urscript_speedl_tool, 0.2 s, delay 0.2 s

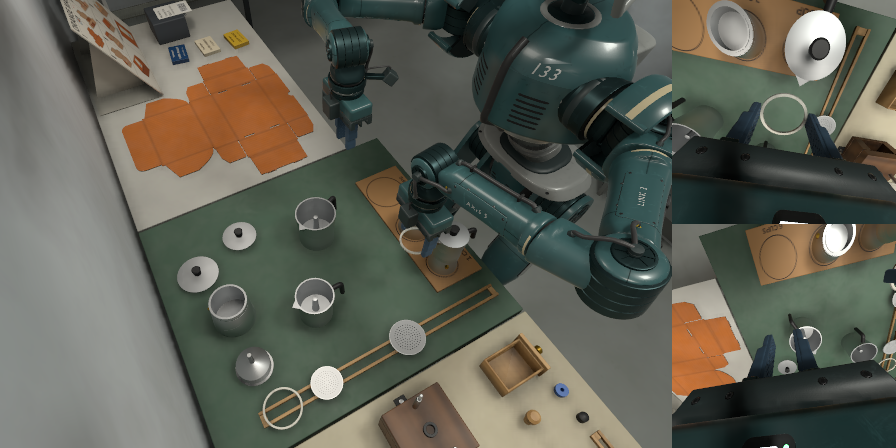R 20 651 677, 0 100 0, 49 0 -87, 26. L 161 743 491, 1 100 0, 46 0 -89, 63. Base. Camera 1674, 0 82 58, 100 0 0

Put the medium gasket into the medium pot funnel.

speedl(in_tool([0.000, 0.000, 0.000, 0.00, 0.00, 0.00]), a=5) # right
rq_move(194) # right
speedl(in_tool([0.130, -0.187, 0.045, -0.03, 0.00, 0.46]), a=5) # left
rq_move(123) # left
set_base([0.000, 0.000, 0.00])
